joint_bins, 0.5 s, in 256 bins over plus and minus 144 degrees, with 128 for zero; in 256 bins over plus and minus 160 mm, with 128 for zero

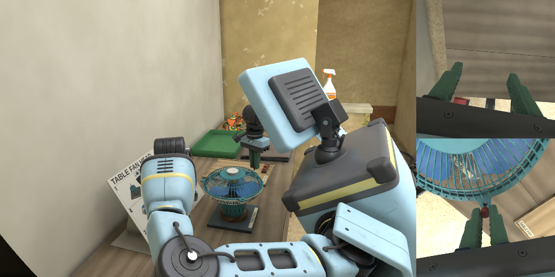R joints 151 55 -98 119 112 -96 -3, 425 -246 185, 1 0 -100, 93 -38 1, 12. L joints 143 50 -85 107 -70 107 -120, 465 251 222, -1 0 -100, 0 -100 0, 66. Torso joints 335. Base. Camera 74 790 692, 44 -83 -33, -89 -45 -6

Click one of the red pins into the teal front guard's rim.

127 128 128 129 127 129 128 0 128 128 128 128 128 128 128 153 128 128 128 128
